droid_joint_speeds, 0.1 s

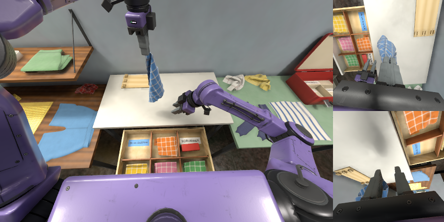R joints 52 51 125 129 -83 -86 16, 429 -57 269, 23 52 -82, -96 25 -10, 30. L joints 143 5 45 63 8 -112 -32, 540 66 510, 0 0 -100, 97 -26 0, 2. Torso joints 790. Base. Camera 119 -2 749, 53 -2 -85, -3 -100 0

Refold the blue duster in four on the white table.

[-0.08, 0.18, -0.03, 0.12, -0.36, 0.62, 0.00, 0.68, 0.08, -0.09, -0.18, 0.00, 0.15, 0.06, 0.59, 0.96, -0.001, 0.000, 0.000, 0.00]
